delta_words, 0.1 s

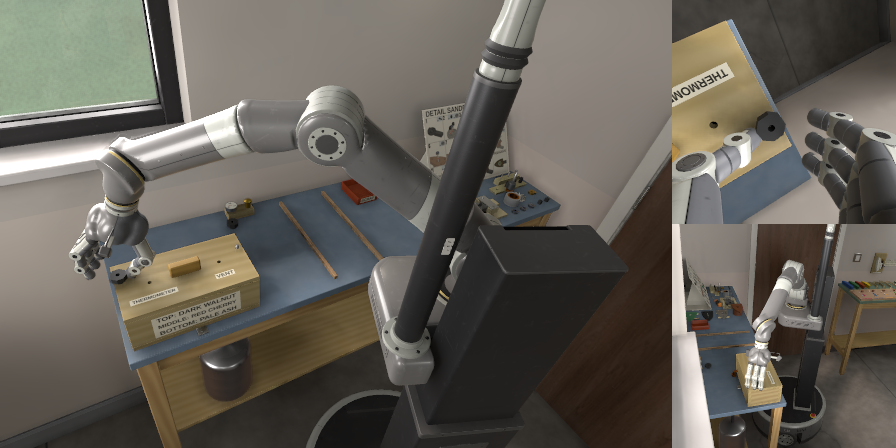R -421 719 667, -29 96 -1, -95 -29 -5, 52, tips 0 -40 177, 30 35 178, 0 36 178, -30 35 178. Base. Camera 866, 7 63 77, 99 -11 0

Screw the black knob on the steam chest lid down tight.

R right 9 near 12 tipaway 0 open 2t500498500i500500500m500501500r500500500 B500500500
